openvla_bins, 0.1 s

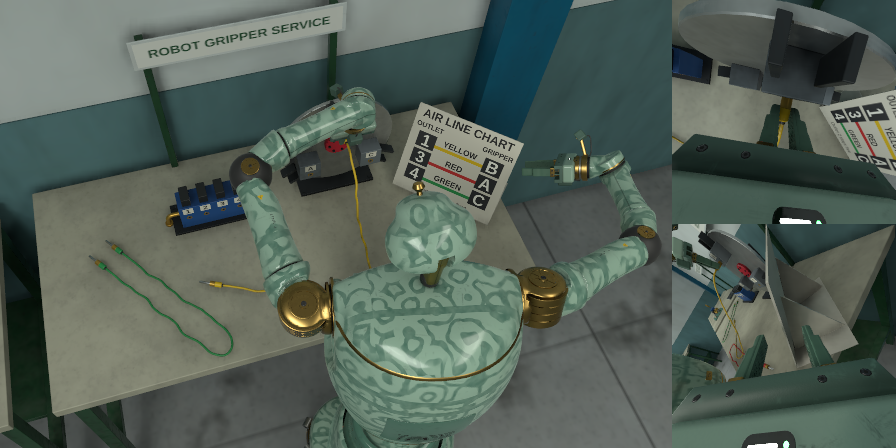R 517 -150 1836, -91 -2 41, 39 -38 84, 50. L 25 -217 1741, -12 21 97, 96 -23 17, 14. Base. Camera 1647, 3 -52 -85

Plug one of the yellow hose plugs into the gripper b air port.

128 128 128 128 128 128 115 128 128 128 128 128 128 0 128 128 128
